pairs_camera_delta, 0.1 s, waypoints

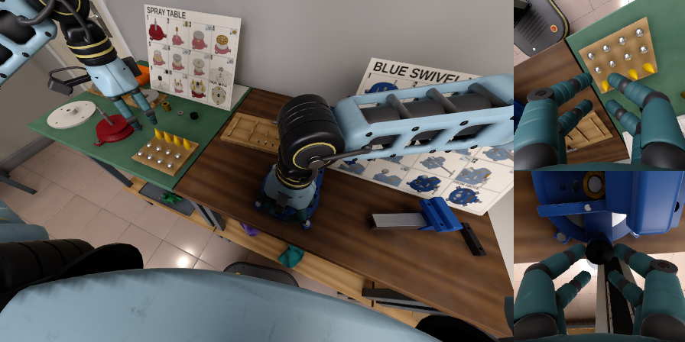R 59 80 383, 0 56 83, 89 39 -26, 28, tips 19 -22 132, 19 23 132, -19 19 131, -19 -19 131. L -277 -125 414, 0 56 83, -66 -63 42, 16, tips 19 17 131, 19 -16 131, -19 -16 131, -19 16 131. Base. Camera 455, 0 -56 -83

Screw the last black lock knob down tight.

R: position x=-7 y=-4 z=+4 rotation rx=-0.1 ry=+14.1 rz=+21.0 grip=-18 thumb thumb_x=+0 thumb_y=+18 thumb_z=-8 index index_x=+0 index_y=-27 index_z=-12 middle middle_x=+0 middle_y=-26 middle_z=-12 ring ring_x=+0 ring_y=+27 ring_z=-12 | L: position x=+0 y=+0 z=+0 rotation rx=-0.1 ry=+0.4 rz=-0.2 grip=-1 thumb thumb_x=-1 thumb_y=-1 thumb_z=+0 index index_x=+0 index_y=+0 index_z=+0 middle middle_x=+0 middle_y=+0 middle_z=+0 ring ring_x=+0 ring_y=+0 ring_z=+0 | base forward=+0 left=+0 turn_left=+0.1
